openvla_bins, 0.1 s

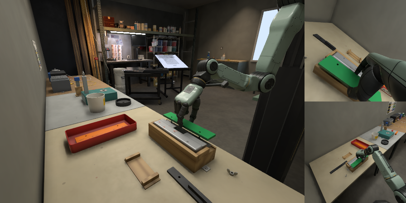R 147 91 611, -4 95 31, -81 15 -57, 27, tips 20 24 148, 19 88 150, 8 54 76, -14 51 67. Base. Camera 395, 0 -94 -34

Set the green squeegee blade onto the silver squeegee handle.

128 129 129 128 128 128 27 128 128 128 128 128 128 128 129 127 128 128 128 128 128 128
